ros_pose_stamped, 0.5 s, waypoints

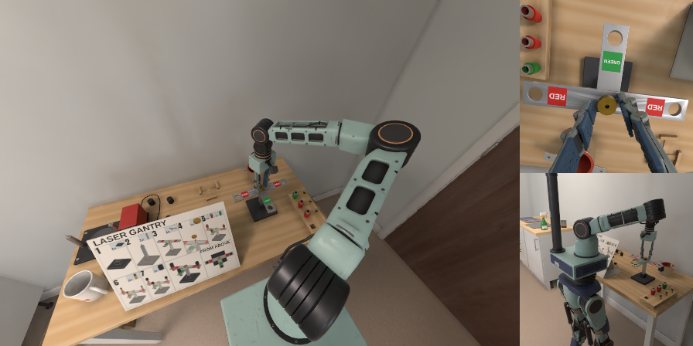R 463 -97 186, 0 1 -100, -38 92 1, 38. Base. Camera -5 104 784, 65 -27 -71, -38 -93 0
pose: {position: {x: 0.4629, y: -0.0969, z: 0.1864}, orientation: {x: -0.195, y: 0.981, z: 0.006, w: 0.002}}
gripper: {position: 0.0383}
base: {forward: 0.0000, left: 0.0000, turn_left: 0.000}

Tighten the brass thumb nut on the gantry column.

pose: {position: {x: 0.4622, y: -0.0971, z: 0.1864}, orientation: {x: -0.182, y: 0.983, z: 0.007, w: 0.002}}
gripper: {position: 0.0233}
base: {forward: -0.0002, left: 0.0000, turn_left: 0.000}
